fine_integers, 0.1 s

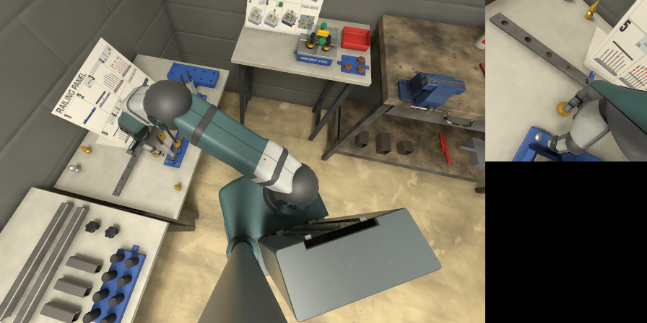R 435 451 46, -30 -34 -89, 59 67 -46, 33, tips 15 14 124, 15 80 125, 7 43 74. Base. Camera -6 158 814, 35 -10 -93, -28 -96 0
43467,45067,4617,-10203,-27192,6549,3280,1537,1355,12421,1529,7958,12495,658,4313,7424,0,0,0

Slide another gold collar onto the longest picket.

41709,46108,4598,-9750,-27428,6609,3290,1548,1371,12416,1529,8058,12595,655,4376,7368,-1,0,0
